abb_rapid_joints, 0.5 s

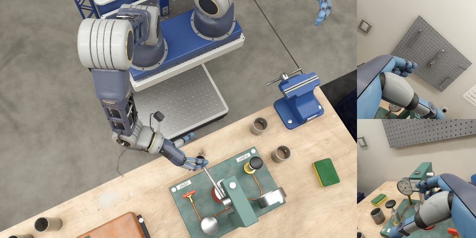R joints 32 34 2 134 -80 -68 79, 609 -134 270, 8 88 -47, 99 -4 10, 81, tips 13 -7 104, 18 87 105, 3 86 105, -15 81 104. L joints 32 -22 -24 143 87 79 -32, 466 192 590, 43 -90 1, -90 -43 0, 81, tips 13 10 103, 18 -89 104, 3 -89 105, -11 -90 102. Torso joints 706. Camera 778 -269 1222, -28 12 -95, 43 90 -1
T_ROB_R: MoveAbsJ [31.5,34.3,1.9,134.5,-79.6,-68.1,79.2], vmax, fine, tool0;
T_ROB_R: g_MoveTo 80.6;
T_ROB_R: Set_thumb [13.0,-7.5,104.2];
T_ROB_R: Set_index [18.2,86.9,105.0];
T_ROB_R: Set_middle [3.3,86.5,105.3];
T_ROB_R: Set_ring [-15.0,81.3,104.0];
T_ROB_L: MoveAbsJ [31.6,-22.3,-24.5,142.6,87.1,79.0,-32.2], vmax, fine, tool0;
T_ROB_L: g_MoveTo 80.6;
T_ROB_L: Set_thumb [12.6,10.3,103.3];
T_ROB_L: Set_index [17.8,-89.0,104.3];
T_ROB_L: Set_middle [3.3,-89.5,105.3];
T_ROB_L: Set_ring [-10.6,-90.1,102.1];
Set_torso [706.2];

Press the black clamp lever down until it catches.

T_ROB_R: MoveAbsJ [37.1,30.2,-1.8,132.0,-90.1,-71.6,86.8], vmax, fine, tool0;
T_ROB_R: g_MoveTo 80.5;
T_ROB_R: Set_thumb [13.0,-7.5,104.0];
T_ROB_R: Set_index [18.2,87.1,105.3];
T_ROB_R: Set_middle [3.0,86.6,105.2];
T_ROB_R: Set_ring [-10.3,86.8,102.3];
